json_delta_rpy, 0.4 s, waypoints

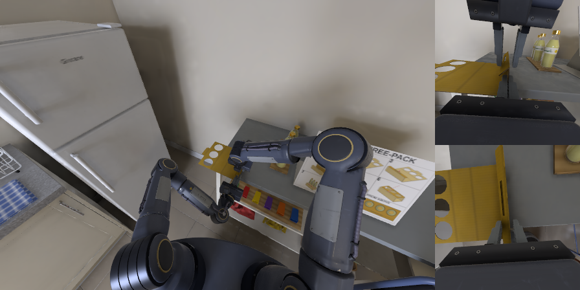R 519 -25 63, 33 -10 -94, -30 -95 -1, 24. L 490 -20 25, 95 -30 0, -30 -95 1, 1. Camera 53 15 703, 69 13 -72, 18 -98 0

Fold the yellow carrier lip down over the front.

{"right": {"position": {"x": -1.1, "y": -3.9, "z": -7.7}, "rotation": {"roll": -0.2, "pitch": 0.5, "yaw": -0.3}, "grip": 0.00}, "left": {"position": {"x": 0.5, "y": -0.1, "z": 0.4}, "rotation": {"roll": 0.3, "pitch": 0.0, "yaw": -0.1}, "grip": 0.00}}
